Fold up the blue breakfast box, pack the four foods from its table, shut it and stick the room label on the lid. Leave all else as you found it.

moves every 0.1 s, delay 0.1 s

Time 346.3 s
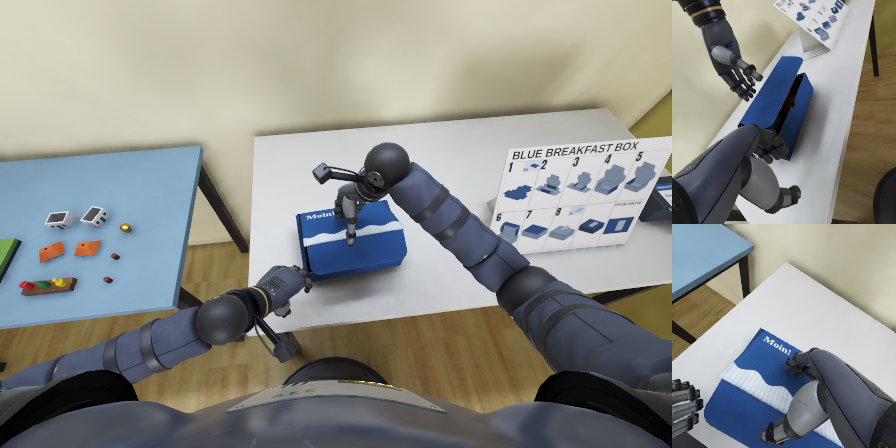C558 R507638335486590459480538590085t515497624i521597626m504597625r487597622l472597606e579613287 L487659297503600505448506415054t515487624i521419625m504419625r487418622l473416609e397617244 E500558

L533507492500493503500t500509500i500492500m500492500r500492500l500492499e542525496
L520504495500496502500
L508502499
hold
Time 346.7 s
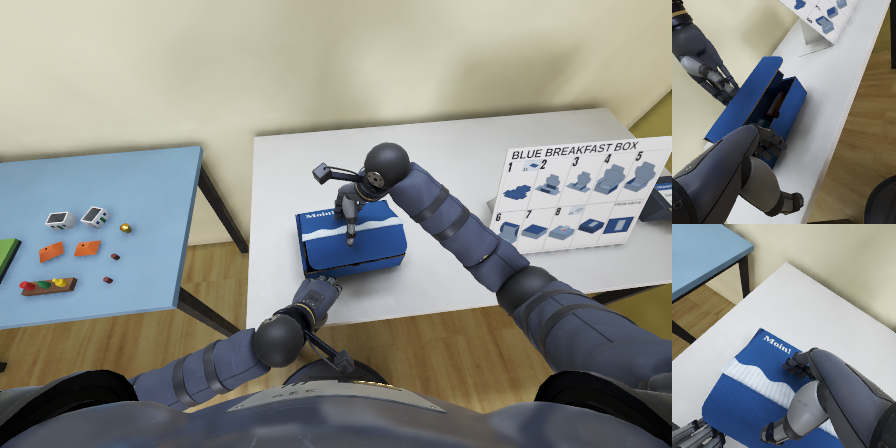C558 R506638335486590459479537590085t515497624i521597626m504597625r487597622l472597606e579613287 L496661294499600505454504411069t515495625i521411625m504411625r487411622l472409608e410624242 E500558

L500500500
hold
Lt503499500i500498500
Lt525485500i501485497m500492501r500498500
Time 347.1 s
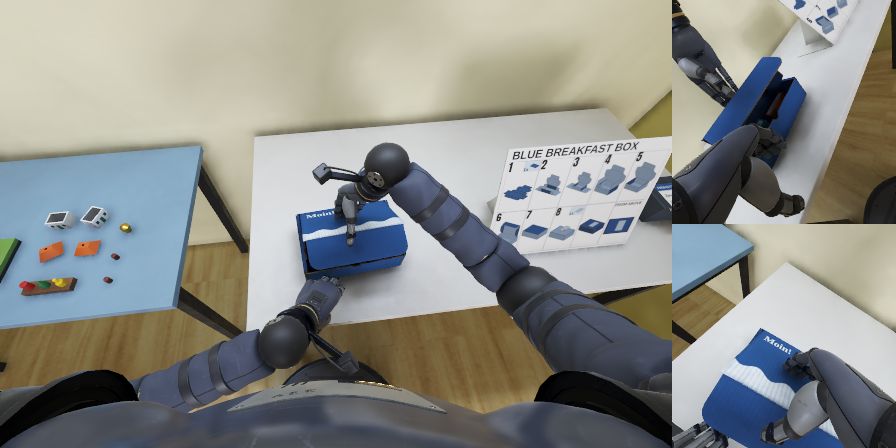C558 R507638335486590459480537590085t515497624i521597626m504597625r487597622l472597606e579613287 L497661294499600505454504411070t515496625i521411625m504411625r487410622l472408608e410624242 E500558

Lt550460490i502468490m500480500r500488499l498495498
Lt552437472i504458479m501455491r498468493l494486493
Lt524427457i504467479m501452481r496459485l490476484
Lt490438459i503481485m501463479r496465482l491478483
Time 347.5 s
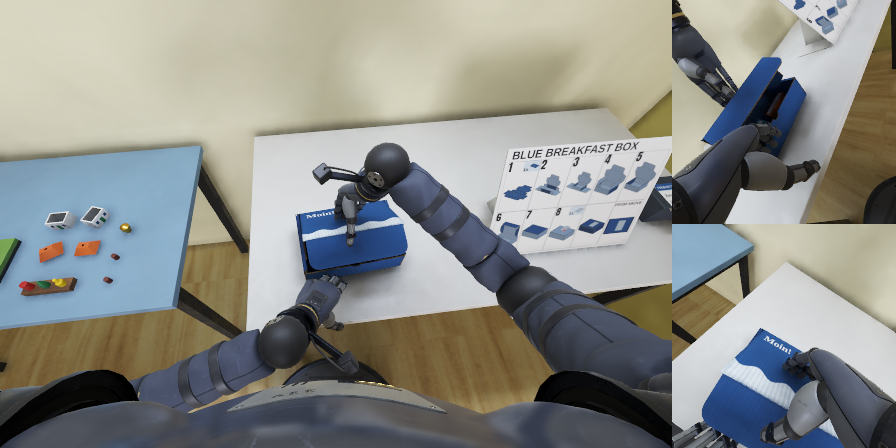C558 R507638335486590459480537590085t515497624i521597626m504597625r487597622l472597606e579613287 L497661294499600505454504411058t573446607i524371610m504374622r486386618l468398604e410624242 E500558

Lt481464475i501491491m500483486r498479484l494484485
Lt489486491i501495495m500493493r499490490
Lt494496498r499495493l499496496
R500499500 L502501501t497499501r499495495
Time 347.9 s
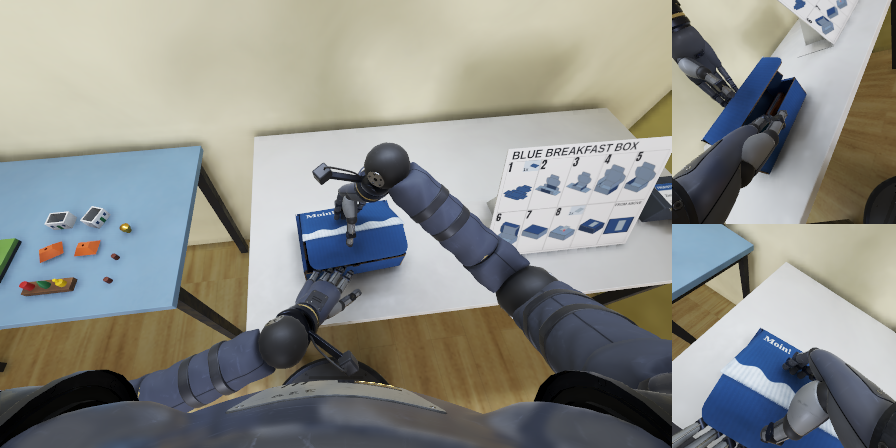C558 R507638335486590459480537590085t515497624i521597626m504597625r487597622l472597606e579613287 L497661294499600505454504411030t559397574i527357597m504348603r483359602l461378586e410624242 E500558

R500497501 L508502503500498498500t497499500
R500495501 L514502505500496496500r500498497l499499498
R500495501 L520502507501494496500r500500499
R500495502 L523503508501493495500
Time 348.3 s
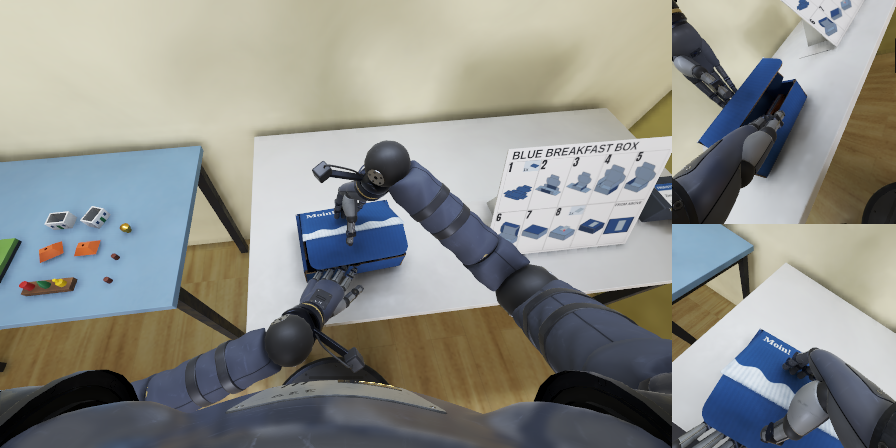C558 R507637335486590459480538590085t515497624i521597626m504597625r487597622l472597606e579612287 L501662296503600505458506409029t555396574i527356597m504347602r482355597l460377585e416627242 E500558

R500494502 L524504508501493495500l500499499
R500495501 L522504509501493495500
L520504510500493495500
L517505512500494496500r500500501l500499498
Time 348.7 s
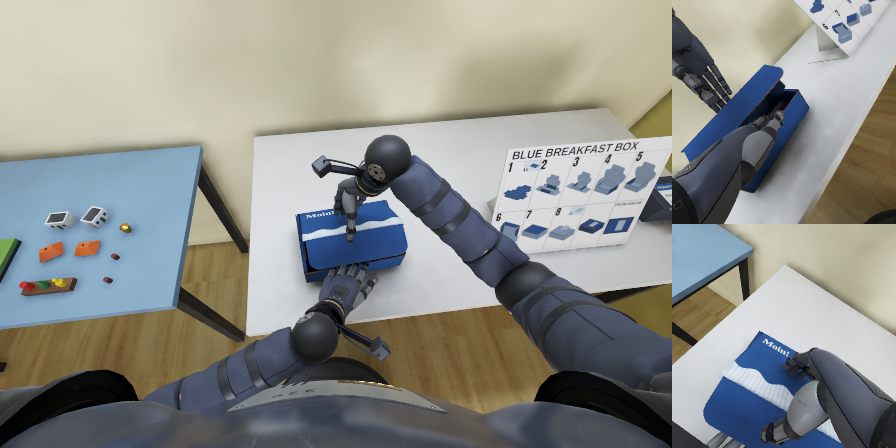C558 R506635336486590459479537590085t515497624i521597626m504597625r487597622l472597606e579612288 L511664300509599507469510405029t555396574i527356597m504347602r482355597l460377585e427630241 E500558

L514506514500494497500
L511506514499494498500e515502508
L510507514499495499500l500499499
L510507515499495498500
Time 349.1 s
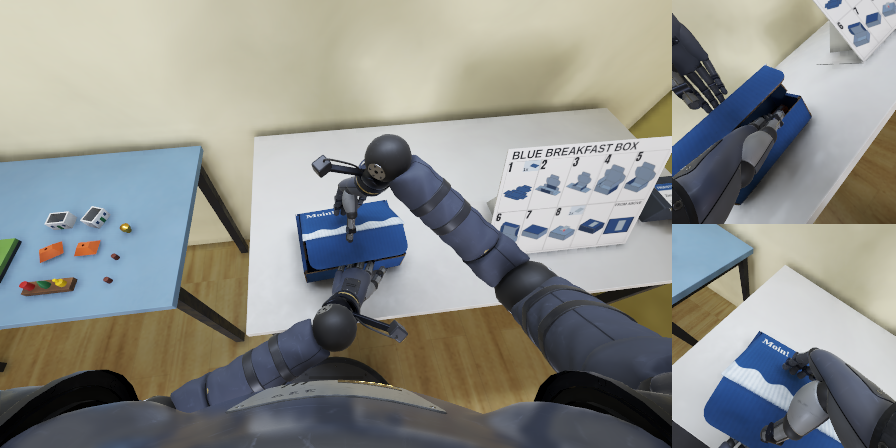C558 R506635336486590459479537590085t515497624i521597626m504597625r487597622l472597606e579612288 L517667306513599507478509403029t555396574i527356597m504347602r482355598l460378587e434631243 E500558

R500500500 L510507515499494498500r500500499l500498498
L509506515500495498500l499498498
L508506513500496499500r500500499
L507506511499496499500
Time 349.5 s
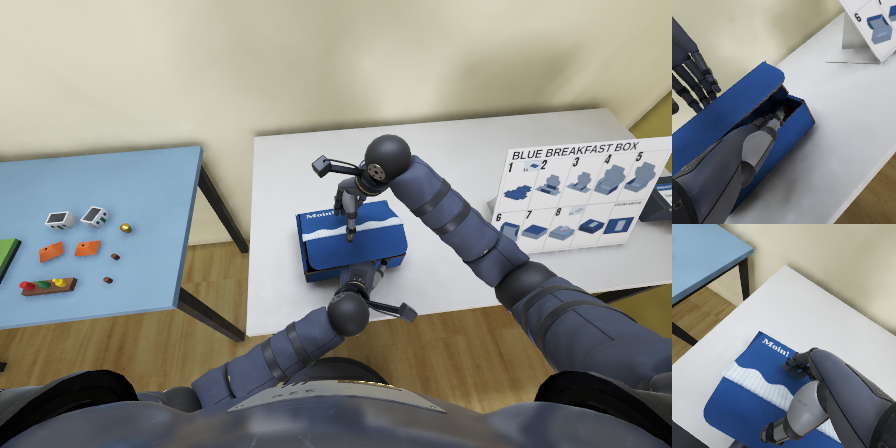C558 R506635336486590459480537590085t515497624i521597626m504597625r487597622l472597606e579612288 L522670312515599507486509401029t555396574i527356597m504347602r482355597l460376584e441631246 E500558

L505506510l500501501
L503506509500498500500
L502506507500499500500
L502505506
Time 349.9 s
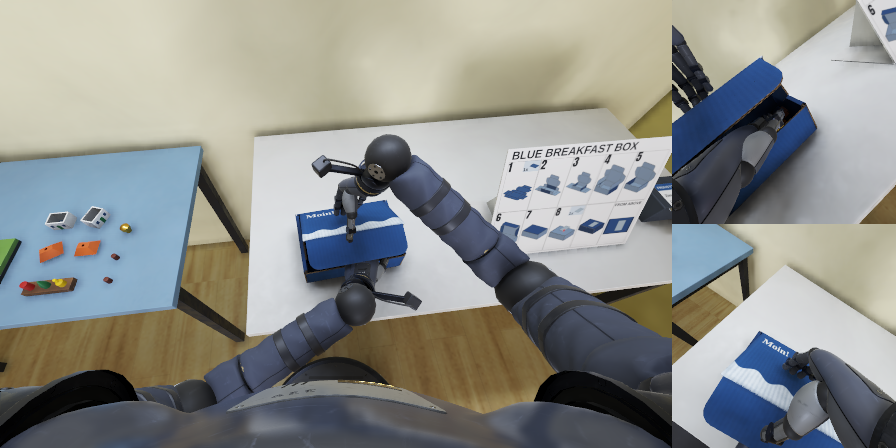C558 R506635336486590459480537590085t515497624i521597626m504597625r487597622l472597606e579612288 L524673317515599506490507401029t555396574i527356597m504347602r482355597l460377585e445631248 E500558

L502505507499499500500
L501505506
L501504504
L501502503
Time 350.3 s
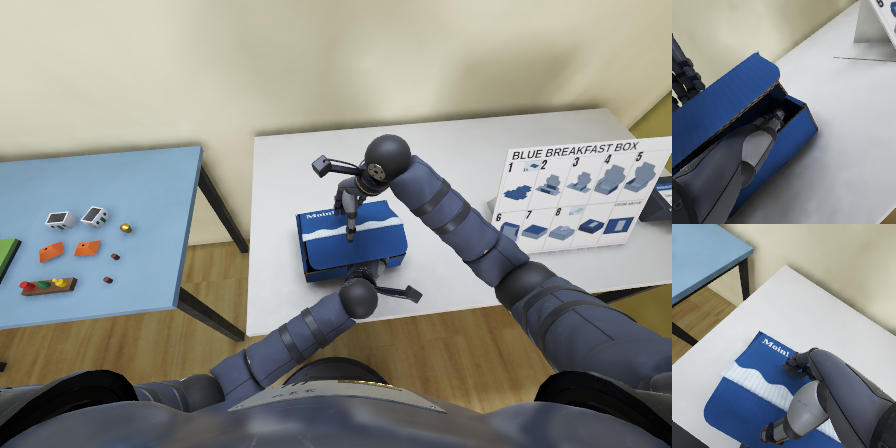C558 R506635336486590459480537590085t515497624i521597626m504597625r487597622l472597606e579612288 L525675319515599505491506401029t555396574i527356597m504347602r482355597l460377585e446631249 E500558

hold
L500500500
hold
hold
L499501500500501501500
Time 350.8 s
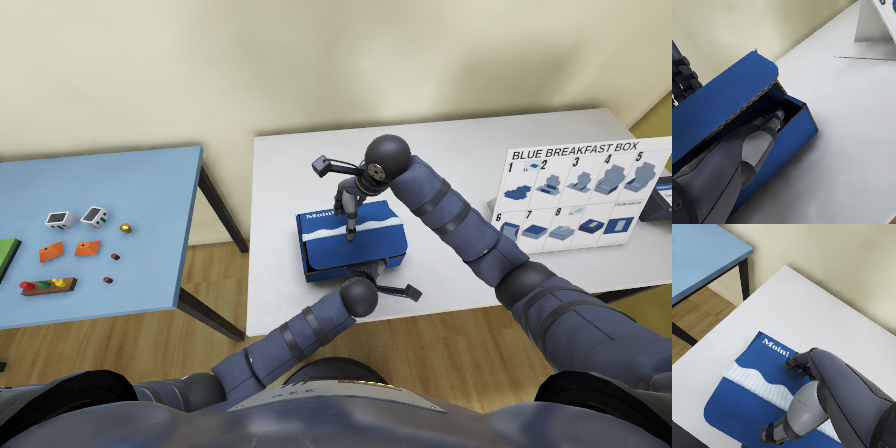C558 R506635336486590459479537590085t515497624i521597626m504597625r487597622l472597606e579612288 L525675320515599505491507401029t555396574i527356597m504347602r482355597l460377585e446631250 E500558

L499502500499501502500
L498501500
L496500499
L494500499
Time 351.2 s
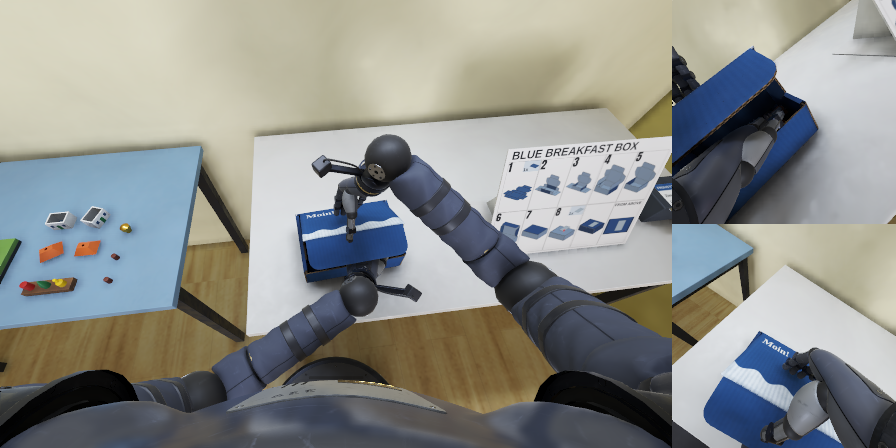C558 R506635336486590459479537590085t515497624i521597626m504597625r487597622l472597606e579612288 L524676320513599504490506401029t555396574i527356597m504347602r482355597l460377585e446631250 E500558

L494500499
L494500499
L495500498
L495500498
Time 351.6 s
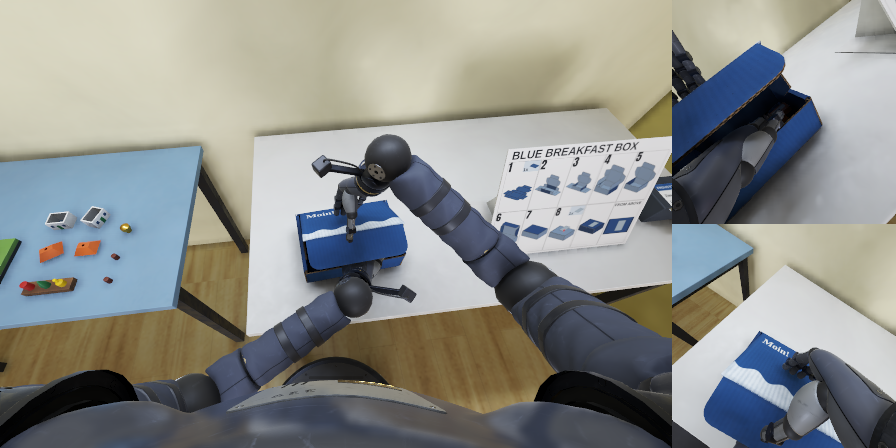C558 R506635336486590459480537590085t515497624i521597626m504597625r487597622l472597606e579612288 L521676319513599504490506401029t555396574i527356597m504347602r482355597l460377585e444631249 E500558

L496500499
hold
L499500500
hold
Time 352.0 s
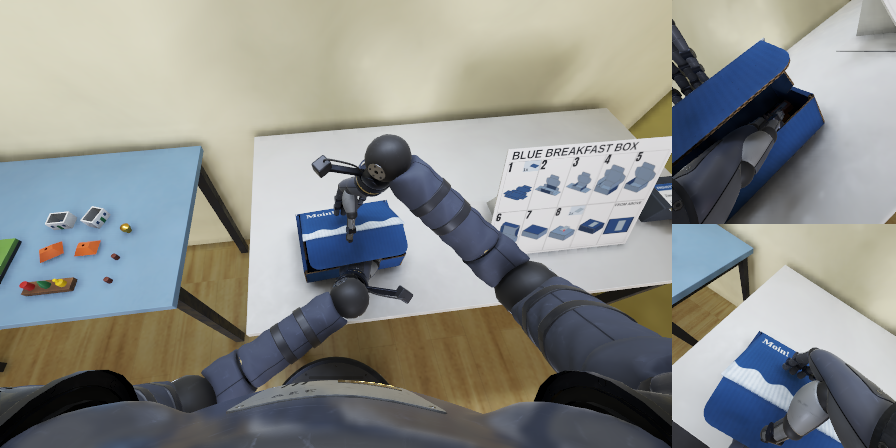C558 R506635336486590459480537590085t515497624i521597626m504597625r487597622l472597606e579612288 L520676319513599504490506401029t555396574i527356597m504347602r482355597l460377585e443631249 E500558

hold
L505499501
L510498503499501501500e509499509
L513498504e511499511
L512499504498500501500
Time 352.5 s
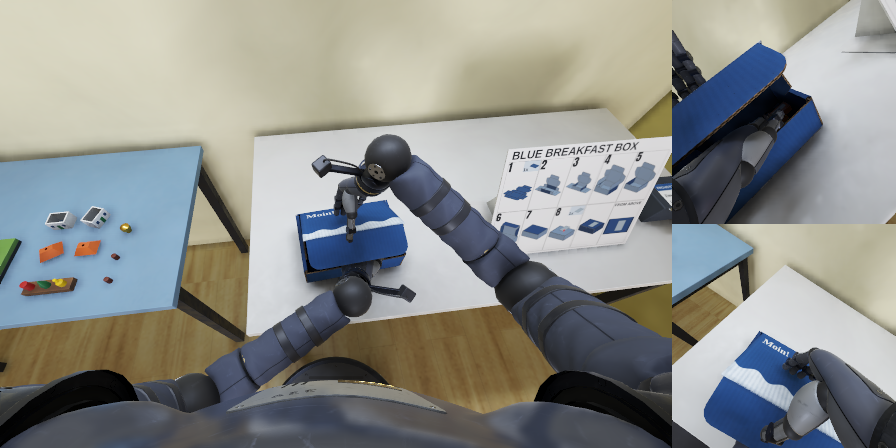C558 R506635336486590459480537590085t515497624i521597626m504597625r487597622l472597606e579612288 L523675320513599503489505401029t555396574i527356597m504347602r482355597l460377585e446631252 E500558

L508501503498500501500
L503502502498500501500
L499502500
L496501499
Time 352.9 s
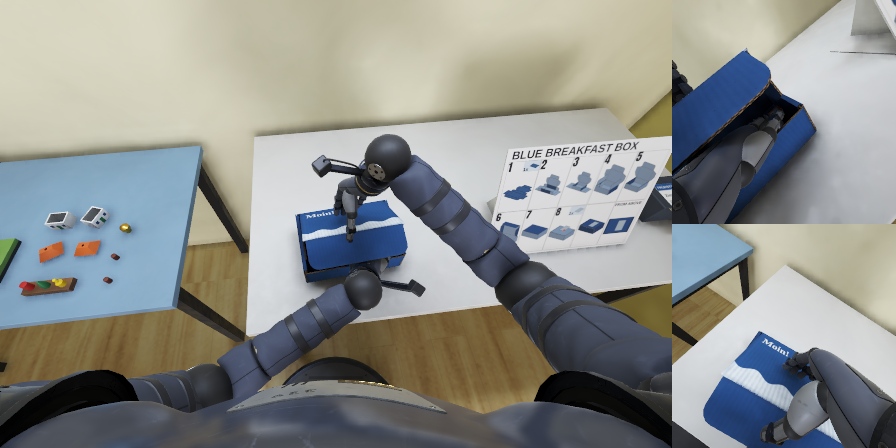C558 R506635336486590459480537590085t515497624i521597626m504597625r487597622l472597606e579612288 L526676321511599500489502401030t555396574i527356597m504346602r482355597l460377585e448631253 E500558

L494501499
L494501499
L494501499
L493501499
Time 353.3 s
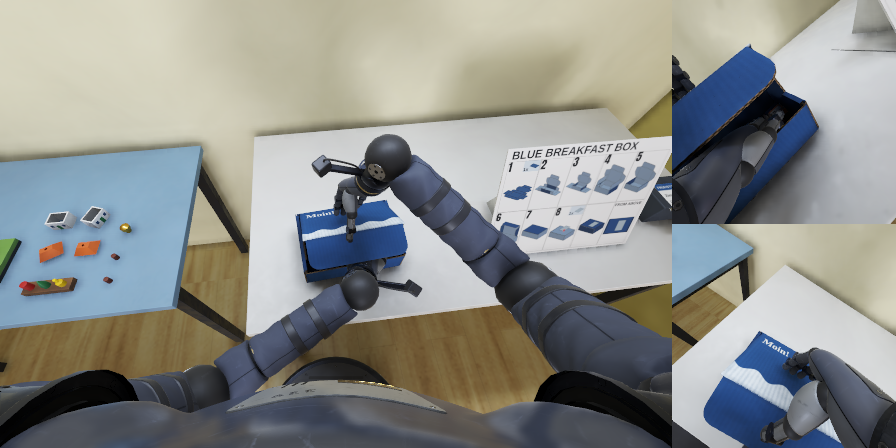C558 R506635336486590459479537590085t515497624i521597626m504597625r487597622l472597606e579612288 L524676320511599501489502401030t555396574i527356597m505346601r482355597l460377585e446631252 E500558

L494500499m499502502
L495500499m498502502
hold
hold
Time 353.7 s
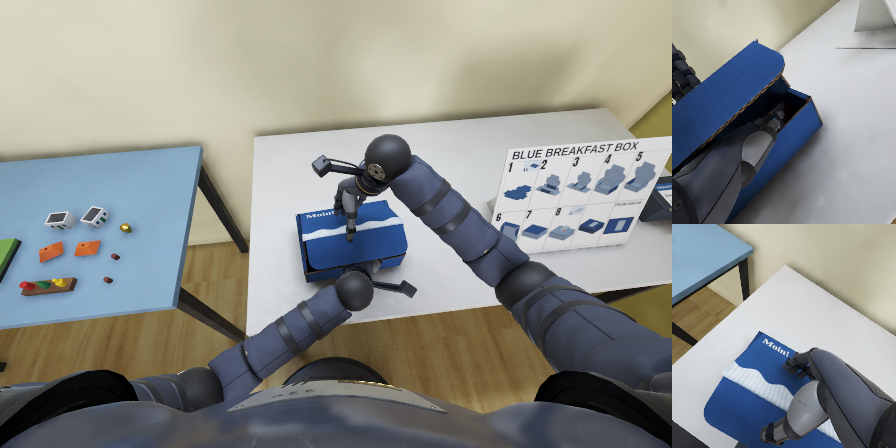C558 R506635336486590459480537590085t515497624i521597626m504597625r487597622l472597606e579612288 L521676320511599501489502401030t555396574i527356597m505346601r482355597l460377585e444631252 E500558

Lm499502502
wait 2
L506499501499500500500m499502503
L511499503498500500500
L511500504497500500500
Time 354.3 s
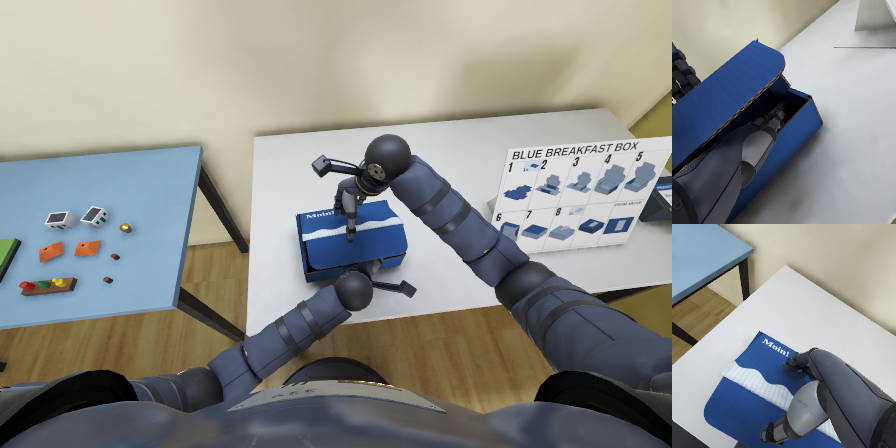C558 R507635336486590459480537590085t515497624i521597626m504597625r487597622l472597606e579612288 L523676320511599500489501401030t555396574i527356597m503346602r482355597l460377585e447631253 E500558

L507502503497500501500
L503503501
hold
Lm502503504
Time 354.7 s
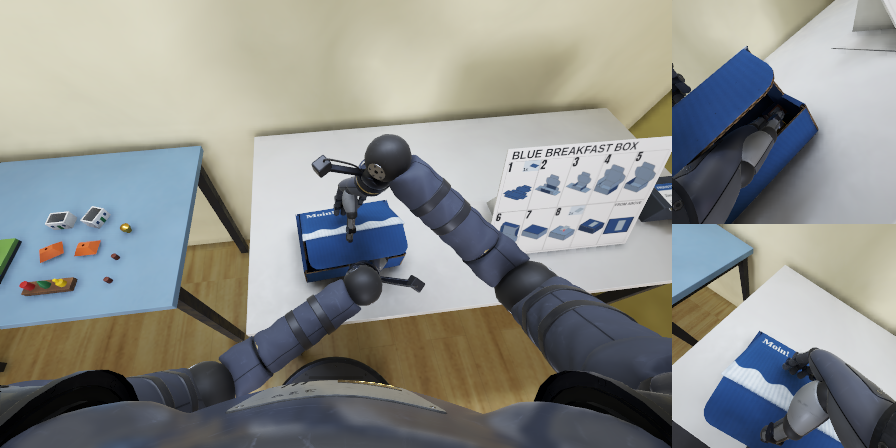C558 R506635336486590459480537590085t515497624i521597626m504597625r487597622l472597606e579612289 L525676322510599499489500401030t555396574i527356597m502345601r482355597l460377585e449631254 E500558

hold
Lm503503503
L499502500
L496502499
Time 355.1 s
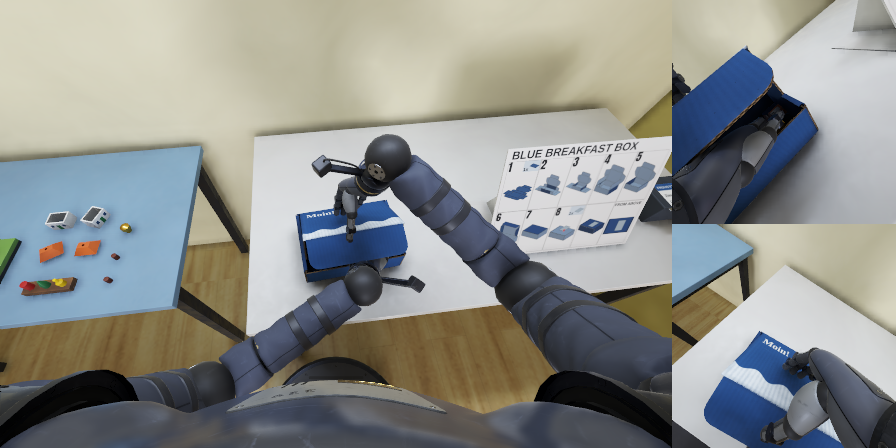C558 R506635336486590459480537590085t515497624i521597626m504597625r487597622l472597606e579612289 L525676322510599499489500401030t555396574i527356597m504345600r482355597l460377585e449631254 E500558

L494502498m502505505r500501501
L494502498m501505506r500501502
L493502498m499505506
L493502498m498505506
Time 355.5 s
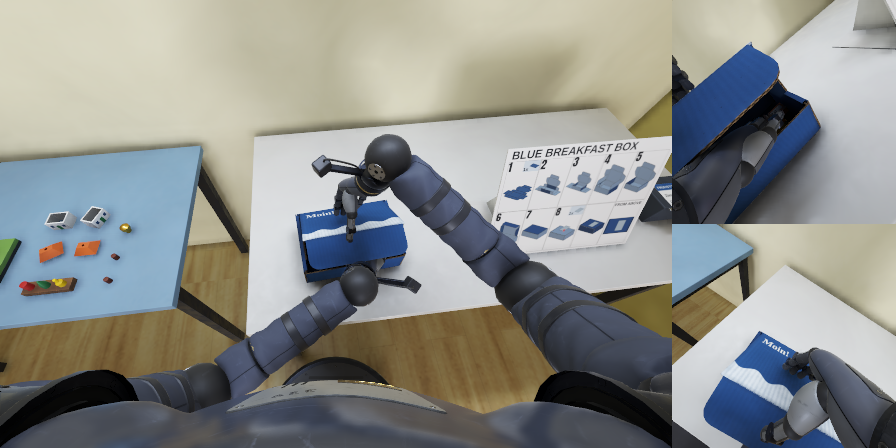C558 R506635336486590459479537590085t515497624i521597626m504597625r487597622l472597606e579612288 L523676321510599499489500401030t555396574i527356597m508346601r482355597l460377585e447631253 E500558

L493502498m497505506r500500501
L493503499m496505506
Lr500500499
Lm495505505r500502502
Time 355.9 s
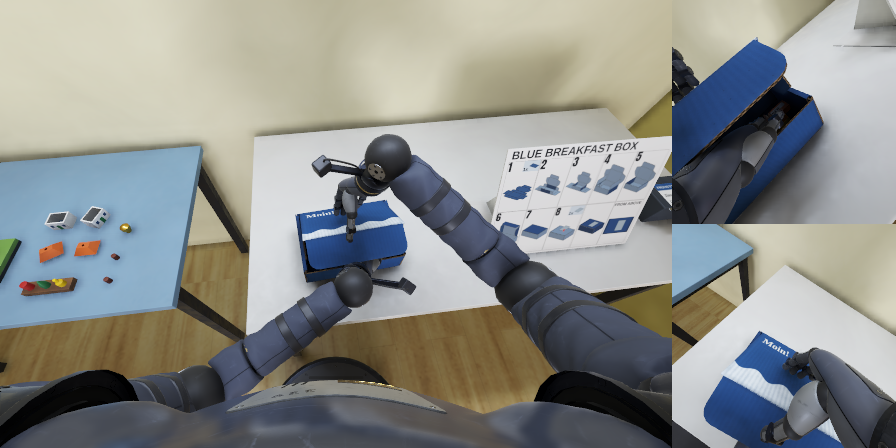C558 R506635336486590459479537590085t515497624i521597626m504597625r487597622l472597606e579612289 L521676321510599499488500401030t555396574i527356597m507346601r483355597l460377585e445631252 E500558

Lr499501500
Lm494505505
L498502499m494506506
L500499498497500499500r500501501
L503495497495500498500r500499500
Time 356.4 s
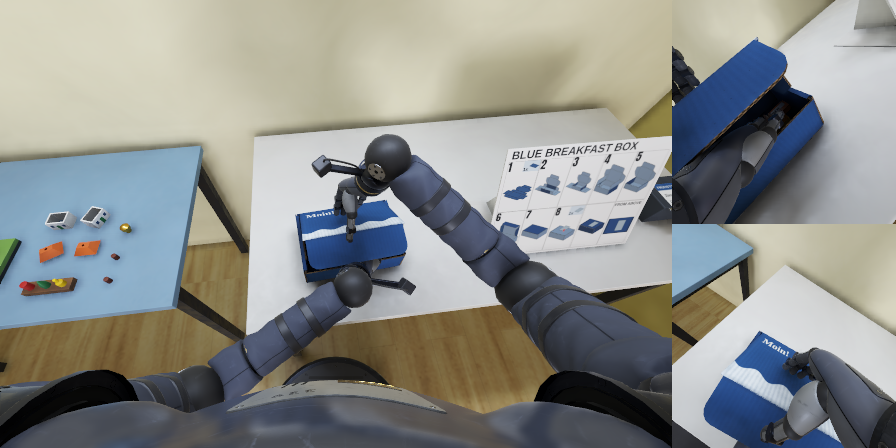C558 R506635336486590459479537590085t515497624i521597626m504597625r487597622l472597606e579612288 L521675320511599499488500401030t555396574i527356597m504347602r482356597l460377585e445631252 E500558

L505493496494500498500
L507491495494501498500m500505505
L510492495493502497500
L512493496492502496500m501501502e506498509
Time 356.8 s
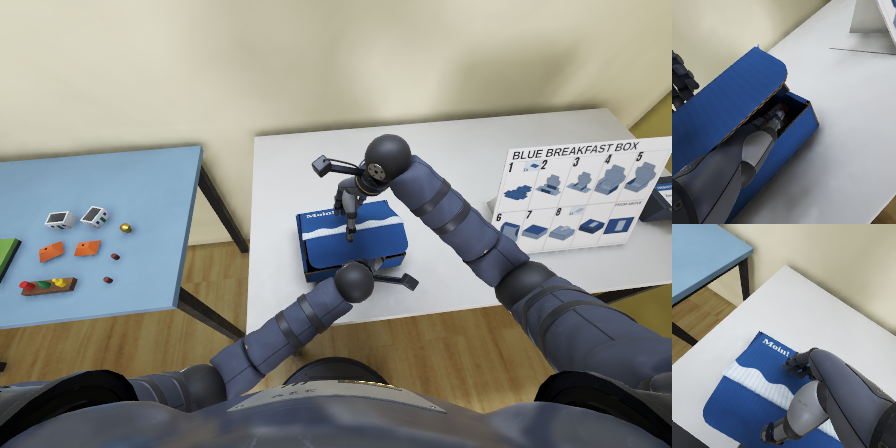C558 R506635336486590459480537590085t515497624i521597626m504597625r487597622l472597606e579612288 L524672318514599491487493401028t555396574i527356597m501351606r482355597l460377585e447631253 E500558

L512495496492502496500m502499500
L510496496492502497500m503496497
L507499498493502497500m502496496
L503503500495502498500
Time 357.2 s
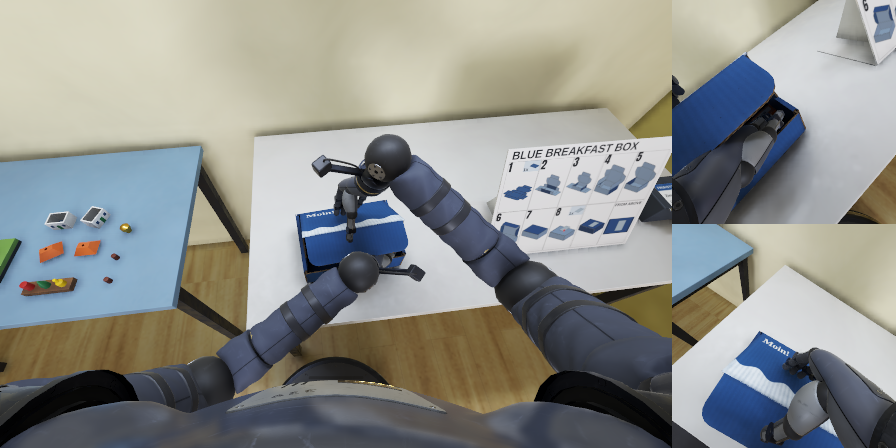C558 R506635336486590459480537590085t515497624i521597626m504597625r487597622l472597606e579612288 L529670316518596479483482403029t555396574i527356597m503348604r482355597l460377585e450630256 E500558

L499505502m501497497
L497504504500501500500m501498497
L496503504501501500500m500498497
L495502503502501500500m500501500
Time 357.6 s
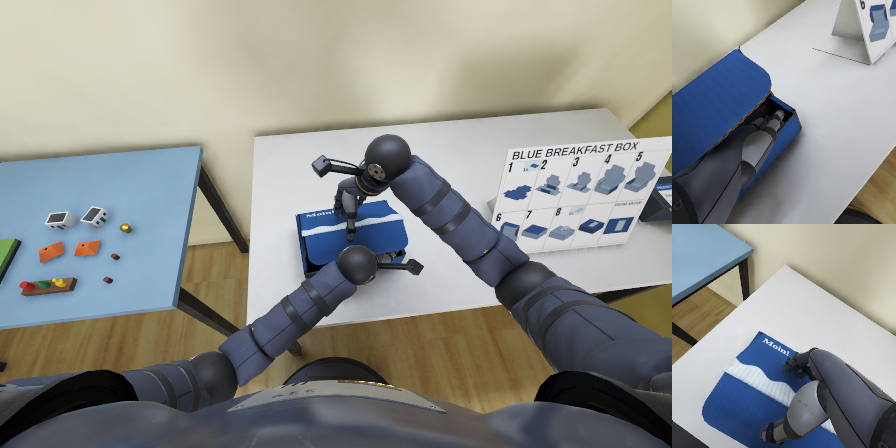C558 R506635336486590459480537590085t515497624i521597626m504597625r487597622l472597606e579612288 L529672317519595476481479404030t555396574i527356597m505346601r482355597l460377585e449630258 E500558

L495502503503501500500m500501501
L495502503502500500500
L494502503502500500500
L494502503502501500500
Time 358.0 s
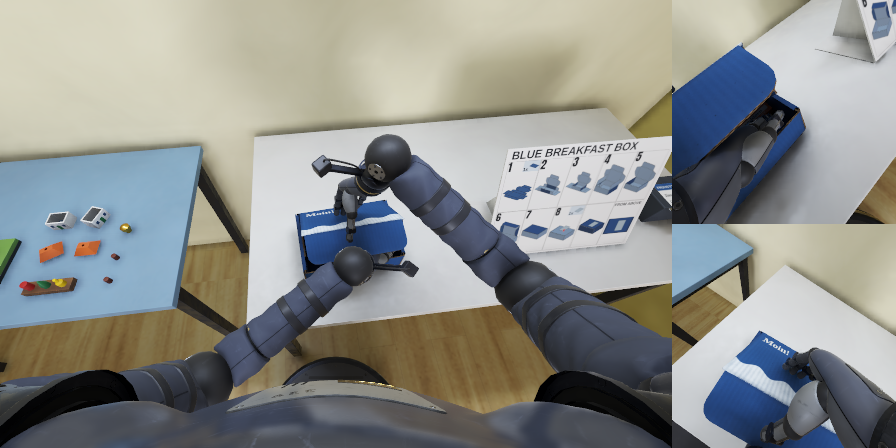C558 R506635336486590459480537590085t515497624i521597626m504597625r487597622l472597606e579612288 L526673318518596479480483404030t555396574i527356597m504347602r482355597l460377585e447630257 E500558

L495502502502501500500
L495502502502500500500
L495502502501500500500
L496502502501501500500
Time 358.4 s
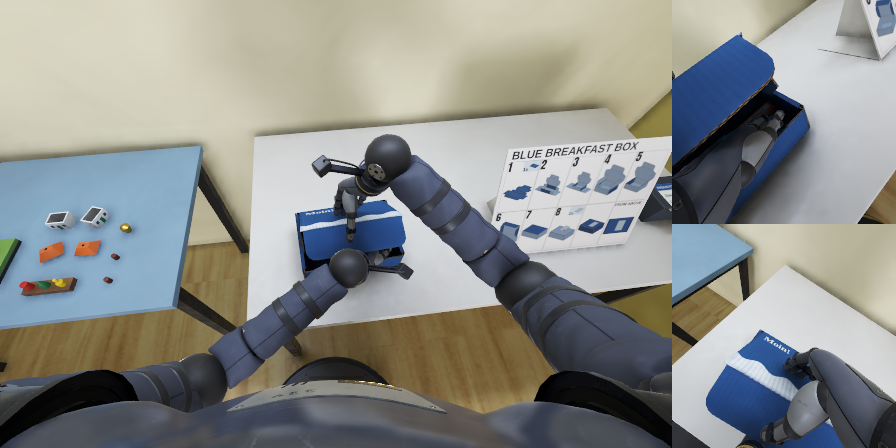C558 R506635336486590459479537590085t515497624i521597626m504597625r487597622l472597606e579612288 L524674319517597483480486403029t555396574i527356597m505347602r482355597l460377585e445630257 E500558

hold
hold
hold
R500497502t500504500i500496500m500495500r500496500l500497501
R500493503499501499500t500505500r500495500l500496502 L499499500500500500500
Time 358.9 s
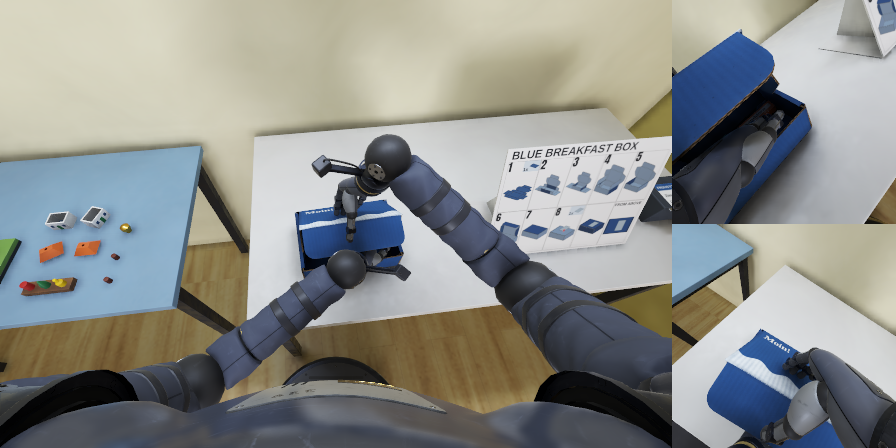C558 R506635336486590459480538590085t515497624i521597626m504597625r487597622l472597606e579611289 L523674320517597483479487403029t555396574i527356597m505347602r482355597l460377585e444630257 E500558

R499492503i500496500m500495500r500495500l500495502 L498496499502501501500
R499492503499501500500t500508500i500493500m500495500r500495500l500495501 L498492498504502502500
R500492503t500504500i500491500m500495500r500495500 L498493502506502503500
R500492503499501500500t500507500m500492500r500492500l500494500 L499496507507501504500
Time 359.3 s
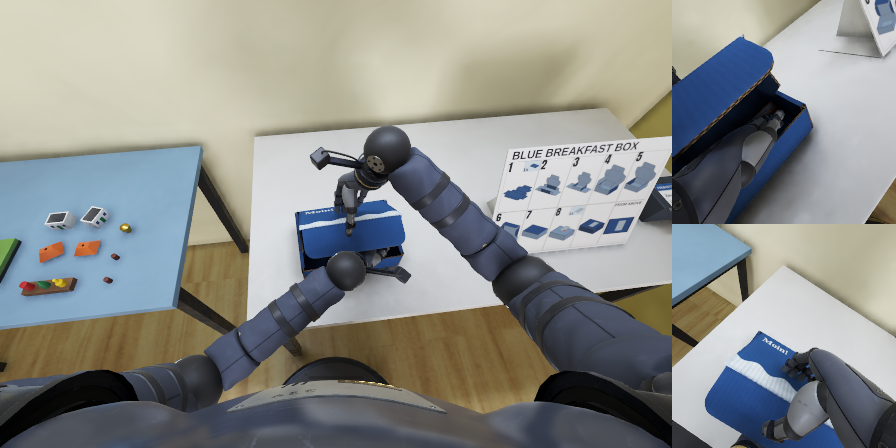C558 R507631338486590458481539590067t515506625i521587626m504589625r487589622l473588609e578610291 L522672320514598489477492403029t555396574i527356597m505347602r482355597l460377585e443630256 E500558

R500492503t500504500i500496500m500495500r500495500l500494500 L499499511506500503500
R500493503t500504500i500496500m500495500r500495500 L499502512504499502500
R500496502500501500500t500504500i500496500m500495500r500496500 L498504512503499502500
Rt500504500i500497500 L498503511503500502500
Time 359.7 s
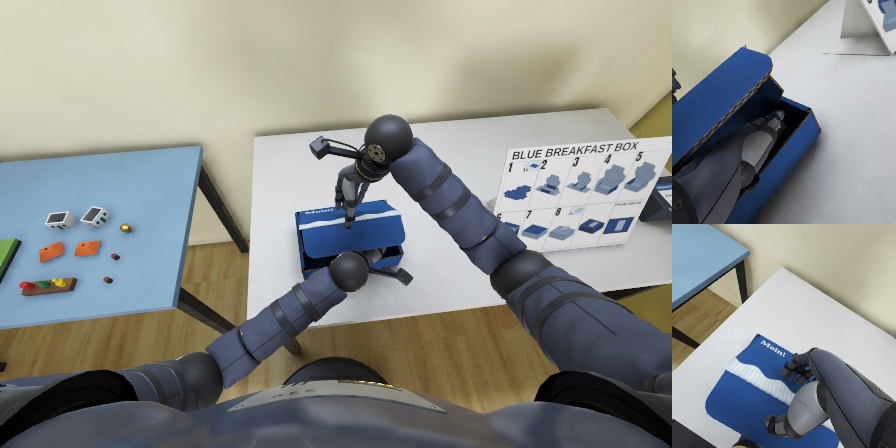C558 R506628339486589458482540590057t515510625i521582626m504582625r487583622l473582609e577609293 L522672325510599496478498402029t555396574i527356597m505347602r482355597l460377585e444630258 E500558

Rt500501500i500499500m499500500r500498500 L498503511503501501500
R500500500t500508499i500495499m500498499 L498504510502501501500
Rt500502500i500499500m500499500 L497505509
Rt500507500i500497500m500497500 L498505508501501501500
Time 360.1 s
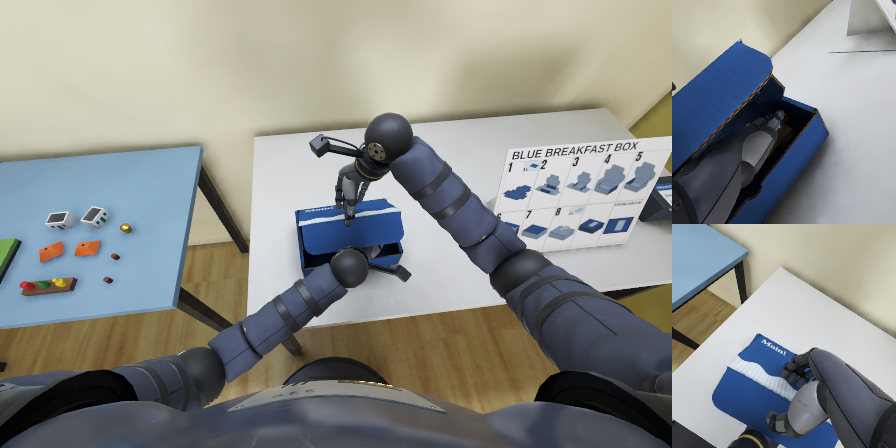C558 R506628339485589458483540590047t515516624i521577625m504579625r487580622l473582609e577609293 L521674330508600500478502403029t555396574i527356597m505347602r482355597l460377585e445629260 E500558

Rt500498500i500502500m500500501 L498506506
L499506505
L499506503499500500500
Rm500501500 L499505501498500500500
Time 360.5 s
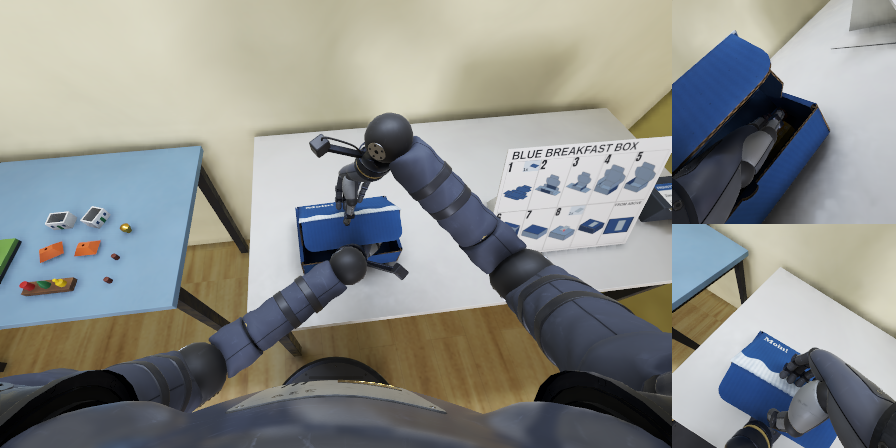C558 R506628339485589458483540590049t515515624i521579625m504579626r487580622l473582609e576609293 L520676332507600501477502403030t555396574i527356597m505347602r482355597l460377585e445629261 E500558

L500504501
hold
L500502500r501501501
Lm500503503r501500500
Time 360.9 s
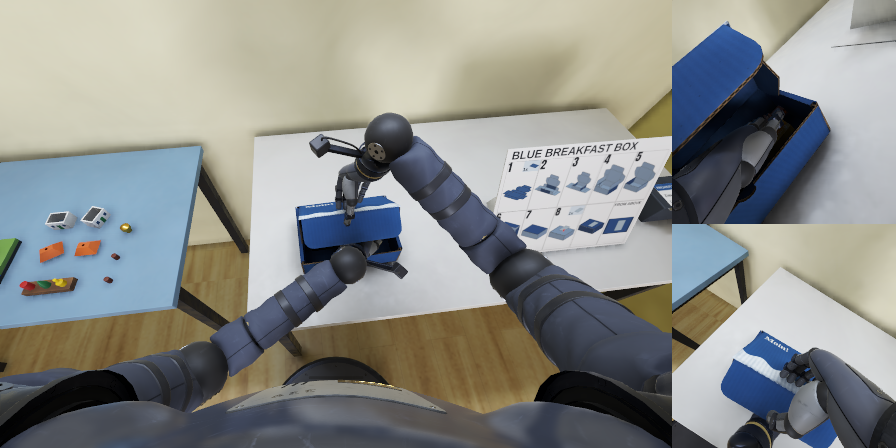C558 R506628339485590458483540590050t515515624i521579625m504580626r487580622l473582609e577609293 L520677333507600501477502403030t555396574i527356597m505345600r482355597l460377585e445629261 E500558

Lr500501500
Lm499503504
hold
hold
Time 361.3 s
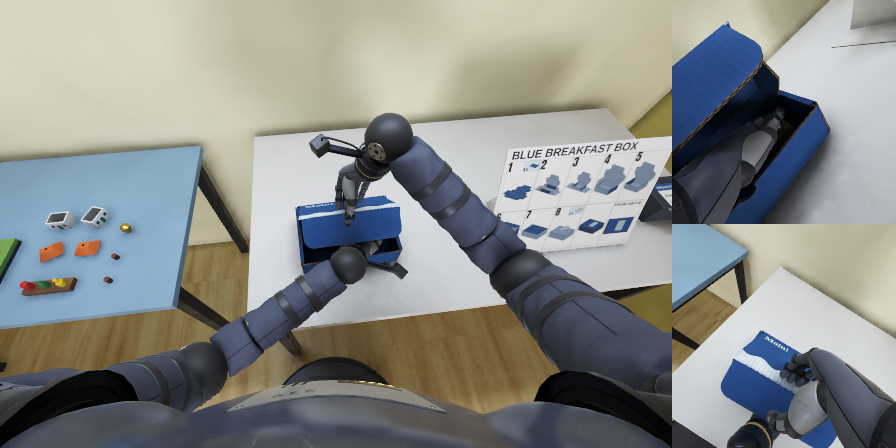C558 R506628339485589458483540590050t515515624i521579625m504580626r487580622l473582609e577609293 L520677332507600501477503403030t555396574i527356597m504345600r482356597l460377585e445629261 E500558

L499502500m500504504
L500502500m500503504
L503501499500497500500m500504504
L505499500501495500500
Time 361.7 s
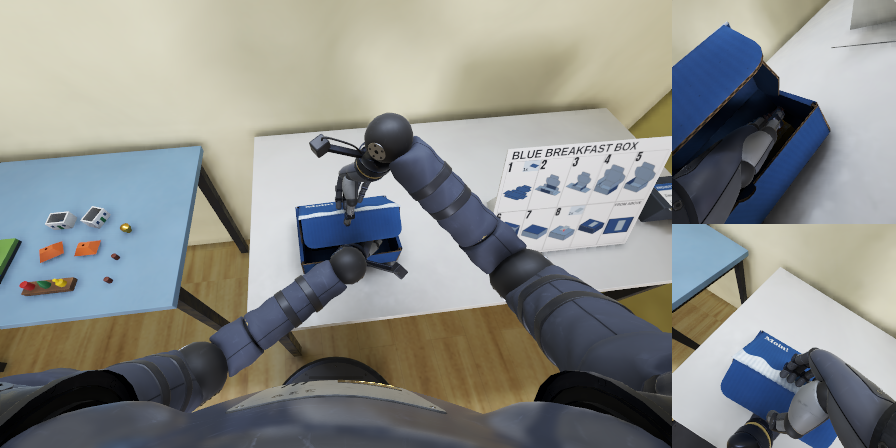C558 R506628339485589458483540590050t515515624i521579625m504580626r487580622l473582609e577609293 L520677333507600502478503403030t555396574i527356597m504345601r482356597l460377585e446629261 E500558

L507499501502494499500m500504504e510500499
L508500502502493499500e511500501
L507500504501493500500e511499504
L506501506500494500500m500500501e510497508
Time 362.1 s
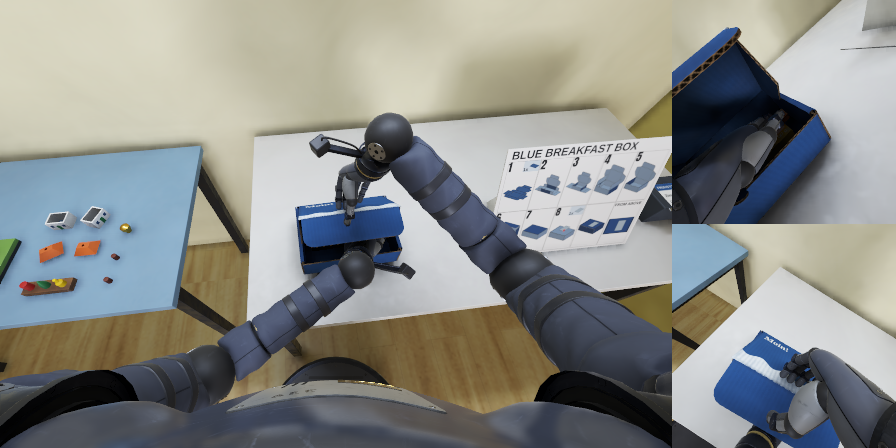C558 R506628339485589458483540590050t515515624i521579625m504580626r487580622l473582609e576609293 L523676333507600506488507401028t555396574i527356597m504349605r482356597l460377585e450629260 E500558

L505502507499495500500m500499499e508496510
L504503506499496500500m499500500e506496511
L503503504498498500500m500500499e502497511
L501504502497499500500e500498509
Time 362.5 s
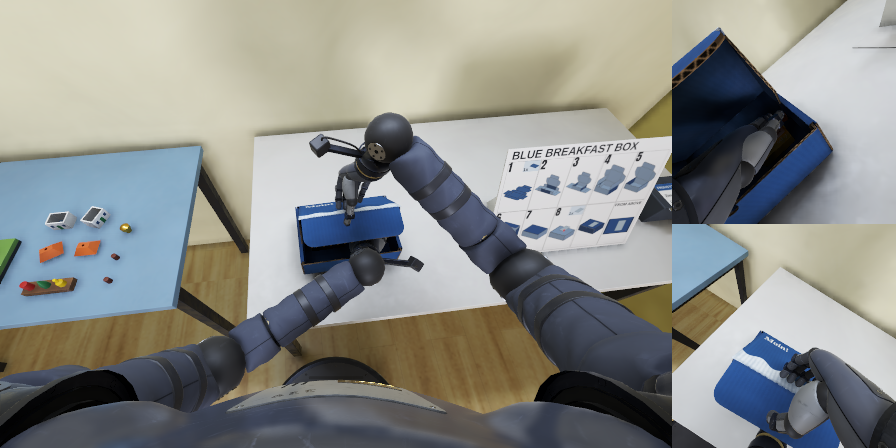C558 R506628339485589458483540590050t515515624i521579625m504580626r487580622l473582609e576609293 L525677336507600505495506400029t555396574i527356597m504348604r482356597l460377585e452628265 E500558

Li500500499m501499499e499499505
Li500501500r500499500
hold
Li500501501r500500501
